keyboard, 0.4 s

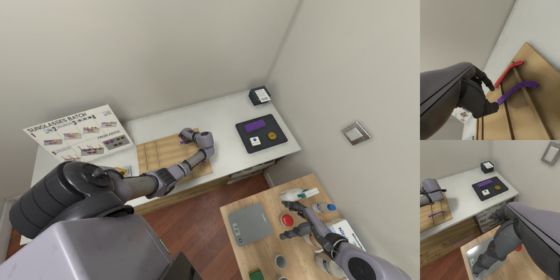R 268 583 -41, -57 82 -3, 44 34 83, 96, tips 15 -12 123, 26 105 124, 5 106 125, -16 106 122, -40 102 103. L -167 852 400, -55 82 -14, 47 16 -87, 15, tips 15 -26 124, 22 -67 125, 5 -44 74, -11 -40 66, -27 -37 59. Base. Head 46 65. Camera 1727, 0 91 42, 100 0 0

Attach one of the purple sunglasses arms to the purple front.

L> f21 x1
